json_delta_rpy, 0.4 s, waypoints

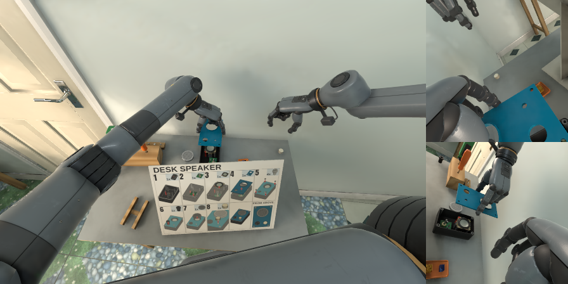R 487 -333 273, 1 -1 -100, 71 71 0, 33, tips 17 12 124, 27 80 125, 6 44 75, -13 40 66. L 587 -103 185, -3 -1 -100, 16 99 -1, 60, tips 16 6 124, 28 -95 126, 6 -45 63, -14 -43 56. Base. Head -11 54. Camera 122 -14 761, 57 -12 -81, -20 -98 0

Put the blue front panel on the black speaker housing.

{"right": {"position": {"x": -0.2, "y": -0.3, "z": -0.1}, "thumb": {"thumb_x": -0.1, "thumb_y": 0.2, "thumb_z": 0.0}, "index": {"index_x": -0.2, "index_y": 0.2, "index_z": 0.0}, "middle": {"middle_x": 0.0, "middle_y": 0.0, "middle_z": 0.1}, "ring": {"ring_x": -0.1, "ring_y": 0.4, "ring_z": 0.3}}, "left": {"position": {"x": -0.2, "y": 0.3, "z": -68.3}, "rotation": {"roll": -0.1, "pitch": -0.4, "yaw": 0.5}, "grip": 0.46, "thumb": {"thumb_x": 1.6, "thumb_y": -7.1, "thumb_z": 1.8}, "index": {"index_x": -0.9, "index_y": 7.2, "index_z": 1.1}, "middle": {"middle_x": 0.0, "middle_y": 0.0, "middle_z": -0.1}, "ring": {"ring_x": 0.1, "ring_y": 0.0, "ring_z": -0.1}}, "base": {"forward": 0.2, "left": 0.0, "turn_left": 0.0}, "head": {"pan": 0.1, "tilt": -0.1}}
